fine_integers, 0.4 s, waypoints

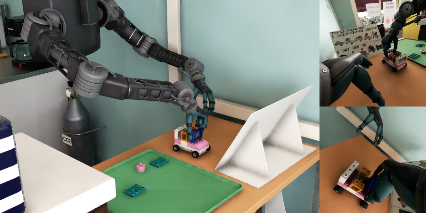R 572 -9 82, 3 -7 -100, 31 95 -5, 38, tips 16 10 124, 16 82 125, 7 45 62, -10 43 56. L 508 201 108, -8 -44 -90, -86 48 -16, 96, tips 15 12 123, 21 -106 124, 4 -106 126, -12 -106 122. Base. Camera 1084 -1497 776, -39 86 -34, 92 40 -3
57155,-889,8159,4842,30579,-957,3849,1592,1047,12449,1612,8247,12546,665,4546,6242,-991,4335,5607,50841,20147,10767,13810,-24416,5030,9600,1511,1210,12305,2106,-10568,12423,361,-10573,12553,-1209,-10627,12209,0,0,0

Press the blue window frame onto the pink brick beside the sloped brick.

57110,-805,7863,4845,30576,-946,2335,1826,4641,11654,1928,4648,11625,669,4502,6283,-989,4294,5606,50853,20159,10769,13813,-24420,5027,9600,1512,1201,12308,2106,-10567,12423,366,-10586,12551,-1251,-10688,12155,-6,2,-1
